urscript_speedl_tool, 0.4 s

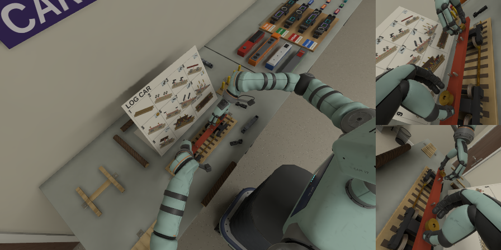R 99 771 456, -7 100 -5, -80 -8 -60, 32, tips 13 17 104, 20 61 105, 6 62 105. L -32 772 308, 0 100 9, 8 9 -99, 32, tips 13 -17 105, 20 -62 105, 6 -61 105. Base. Camera 1711, -4 87 49, 100 4 0

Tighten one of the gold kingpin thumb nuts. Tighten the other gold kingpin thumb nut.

speedl(in_tool([-0.004, -0.004, 0.007, 0.03, 0.16, -2.12]), a=5) # right
rq_move(172) # right
set_thumb([0.000, 0.013, 0.000]) # right
set_index([0.000, -0.008, 0.000]) # right
set_middle([0.000, -0.010, 0.000]) # right
speedl(in_tool([-0.001, 0.003, 0.003, -0.02, -0.17, -2.05]), a=5) # left
rq_move(178) # left
set_thumb([0.000, -0.013, 0.000]) # left
set_index([0.000, 0.010, 0.000]) # left
set_middle([0.000, 0.013, 0.000]) # left
set_base([0.000, 0.000, 0.000])
